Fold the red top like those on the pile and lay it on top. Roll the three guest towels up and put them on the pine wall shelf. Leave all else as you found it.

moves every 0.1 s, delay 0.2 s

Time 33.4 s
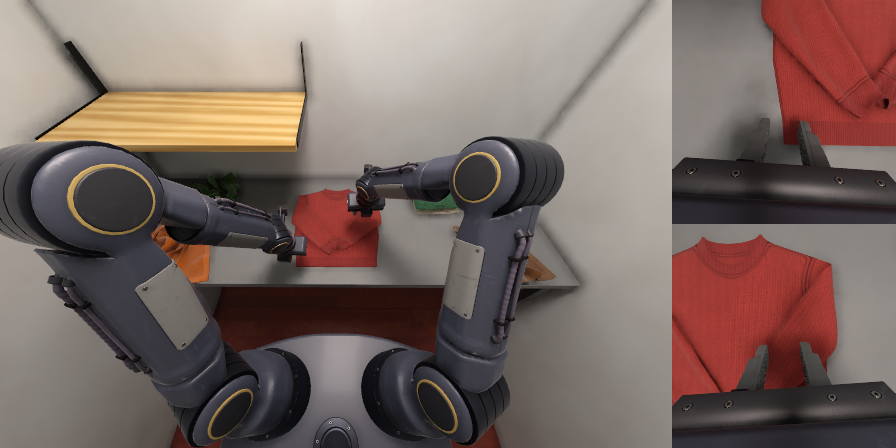C552 R518647381498591541600500506036e549543304 L465652341503593538600499494033e445531283 E500552

R469504514505498500500 L504506497507501500500
R470504514505498500500 L503502500508501500500e590516484
R469503513505499500500 L502500501508501500500e583523485
R471503512 L502498502509501499500
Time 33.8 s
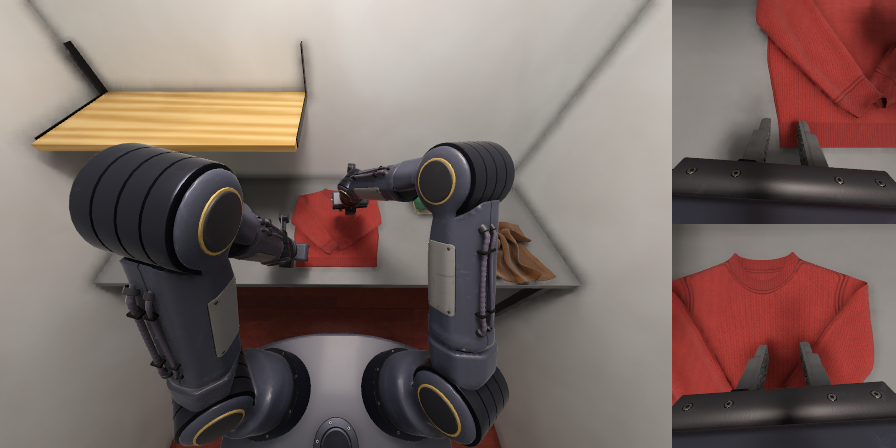C552 R505649387496588547600500508036e538547307 L467655341504588547600500492030e474533278 E500552

R470503511502500500500 L501499502506501499500
R470504511 L500499501
R469503511502499501500 L500499500501500500500
R469503510
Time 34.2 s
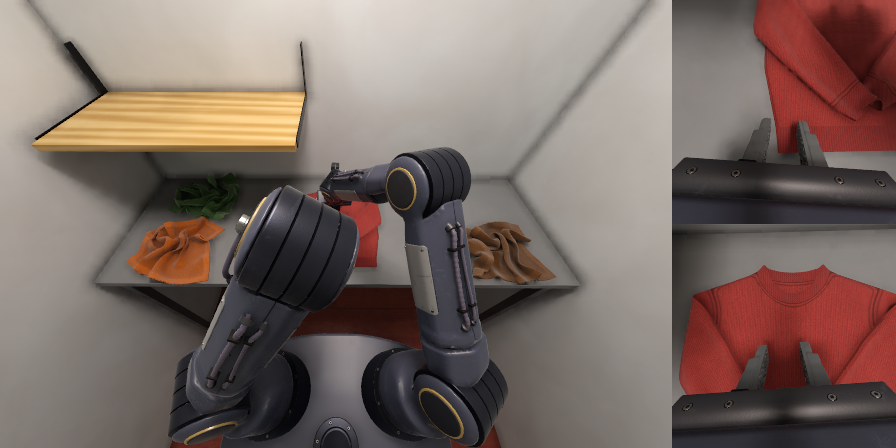C552 R493651392496587550600500508036e529552310 L467654342506584554600499491030e490540275 E500552

R470502510502500500500
R470503510502500500500
R471503509
R471502508502499500500
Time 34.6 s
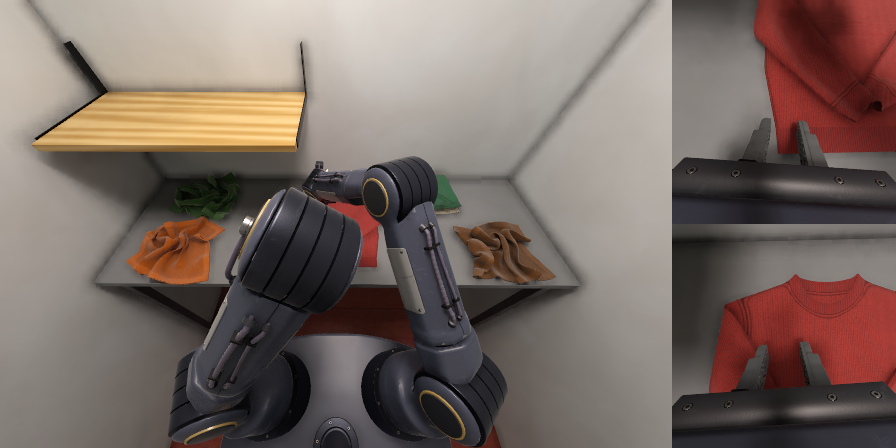C552 R479653397496586552600500509036e521559313 L467654342505584554600500491030e491540275 E500552

R470502508
R471502507
R471502507502500501500
R472501506
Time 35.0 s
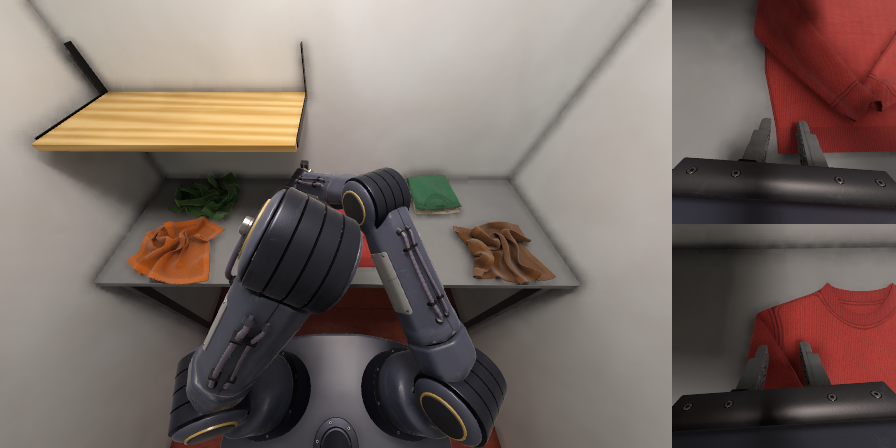C552 R469654400495585553600499509036e514566315 L467654342505584554600500491030e491540275 E500552

R483501503
hold
hold
R501499499
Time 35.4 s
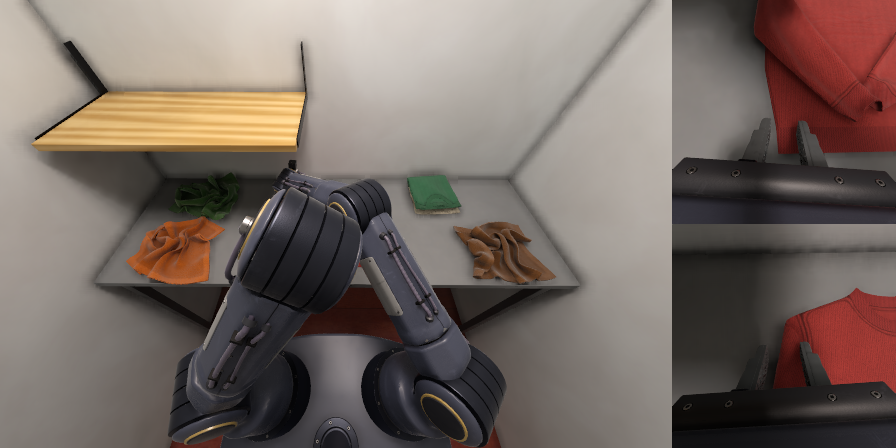C552 R461654402495584554600500509036e509571315 L467654342505584554600500491030e491540275 E500552

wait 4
L501499499
hold
hold
hold
R501505500 L500506499
R501510500 L500513499
R501512499 L500515500
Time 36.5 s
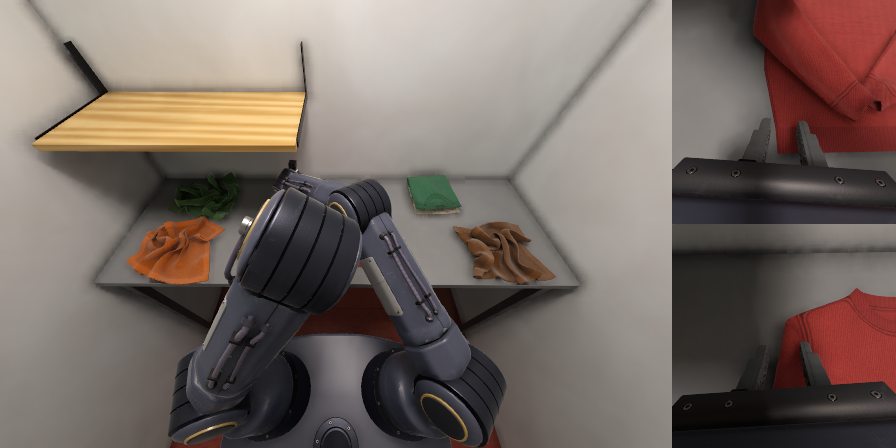C552 R461654402495584554600500510036e509571315 L467654342505584554600500491030e492541276 E500552

R501510499 L500512500
R500508499 L501508499
R500507499 L501506498
R500505499 L500504499
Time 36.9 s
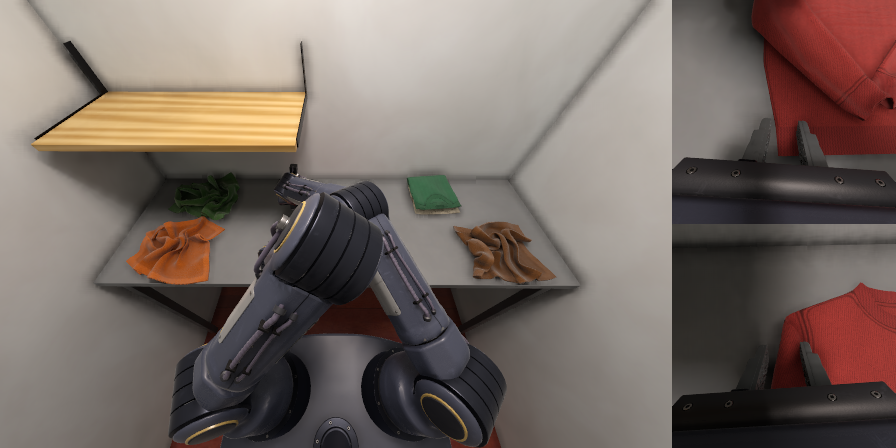C552 R461659402495584554600500510036e508574316 L467660342505584554600500491030e498547280 E500552

R501504499500500500495 L500502499500500500496
R503504499 L502502499
R505504499500500500489 L503502499500500501492e505504498
R506503499 L503502499e504503497
